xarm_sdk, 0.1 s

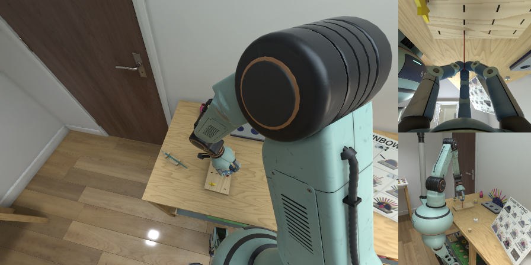R 290 140 119, -2 -50 -87, 84 -48 25, 2, tips 0 -10 147, 7 4 147, -8 4 147. Base. Head 12 57. Camera 37 225 756, 53 11 -84, 21 -98 0
arm.set_servo_cartesian([289.9, 139.9, 119.0, 163.9, 25.5, 53.3])
arm.set_gripper_position(10)
arm.move_thumb(0.0, -9.7, 146.9)
arm.move_index(6.7, 4.0, 147.3)
arm.move_middle(-7.8, 4.3, 146.7)
base.move(0.0, 0.0, 0.0)
head.move(12.1, 57.0)

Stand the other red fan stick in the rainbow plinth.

arm.set_gripper_position(0)
arm.move_thumb(0.0, -8.4, 146.0)
arm.move_index(3.2, 1.9, 145.4)
arm.move_middle(-5.1, 3.4, 145.3)
base.move(0.0, 0.1, 0.0)
head.move(12.0, 56.9)
